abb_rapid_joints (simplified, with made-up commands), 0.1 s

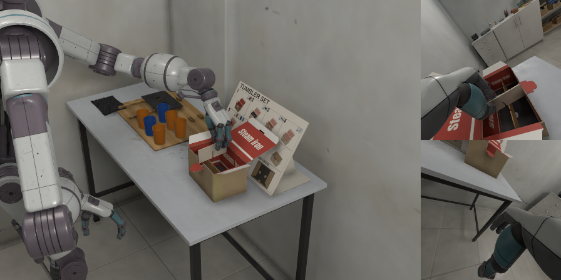R joints 3 53 -76 128 -31 -87 112, 171 -189 685, 0 1 -100, 91 -42 0, 97, tips 22 -1 153, 30 117 154, 6 117 154. L joints 58 24 -64 88 71 -55 -27, 651 -106 874, 1 -9 -100, -23 97 -9, 0, tips 21 -48 153, 34 -66 154, 9 -66 154. Torso joints 555. Base. Camera -42 -1665 1926, 33 79 -52, 92 -40 -1
T_ROB_R: MoveAbsJ [3.2,53.1,-76.4,128.5,-31.2,-87.2,111.6], v10, fine, tool0;
T_ROB_R: g_MoveTo 97.3;
T_ROB_R: Set_thumb [21.7,-1.0,153.2];
T_ROB_R: Set_index [29.8,116.5,154.5];
T_ROB_R: Set_middle [5.9,117.0,154.4];
T_ROB_L: MoveAbsJ [58.2,23.7,-64.3,88.1,70.8,-54.9,-27.4], v10, fine, tool0;
T_ROB_L: g_MoveTo 0.0;
T_ROB_L: Set_thumb [21.3,-47.7,152.8];
T_ROB_L: Set_index [33.8,-66.2,154.3];
T_ROB_L: Set_middle [8.9,-66.4,154.3];
Set_torso [555.1];
Set_base [0.0,0.0,0.0];

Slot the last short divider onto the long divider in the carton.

T_ROB_R: MoveAbsJ [3.2,53.1,-76.4,128.5,-31.3,-87.2,111.6], v10, fine, tool0;
T_ROB_R: g_MoveTo 97.7;
T_ROB_R: Set_index [29.7,116.2,154.7];
T_ROB_R: Set_middle [5.9,117.1,154.4];
T_ROB_L: MoveAbsJ [58.6,22.0,-64.8,83.5,77.0,-56.4,-38.5], v200, fine, tool0;
T_ROB_L: Set_thumb [22.4,-59.4,149.1];
T_ROB_L: Set_index [32.4,-60.4,152.2];
T_ROB_L: Set_middle [8.3,-60.5,151.6];
Set_base [0.0,0.1,0.0];
